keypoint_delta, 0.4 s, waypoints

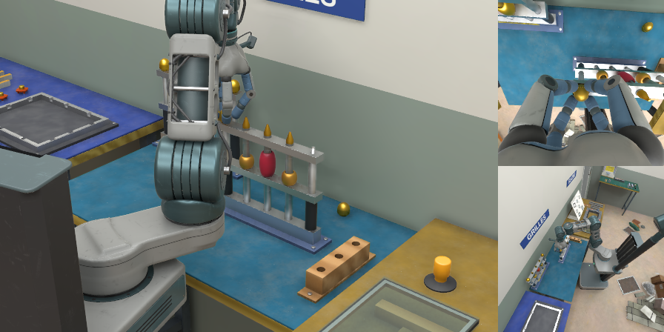R -57 670 1574, 0 100 0, 13 0 -99, 24, tips 0 -21 156, 22 0 158, 0 23 158, -22 0 158. Base. Camera 1709, 0 45 89, 100 1 0

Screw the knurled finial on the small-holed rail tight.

R510470500498500520502500480t500489501i510500499m500509499r490500499 B500500500
